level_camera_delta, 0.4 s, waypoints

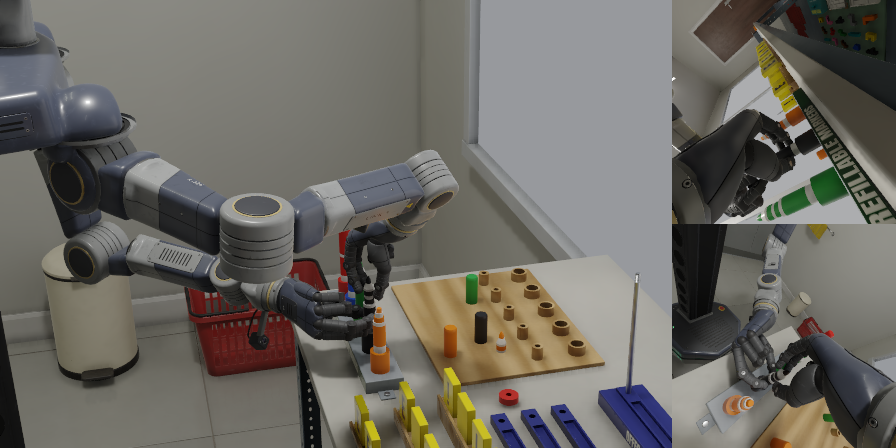R 23 779 1500, 0 100 1, -63 -1 77, 20, tips 15 30 124, 24 64 125, 6 65 125, -10 40 66, -21 39 60. L 16 834 1501, 100 6 8, -8 0 100, 12, tips 15 -32 124, 24 -59 126, 7 -60 126, -10 -43 56, -22 -41 51. Base. Camera 905, -2 41 91, 100 4 0

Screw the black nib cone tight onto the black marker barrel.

R499500502499432500499t500501499i500500500m500500500l500500500 L500500501500500500488t502481493i498512495m499508497r500500500l500500500 B500500500
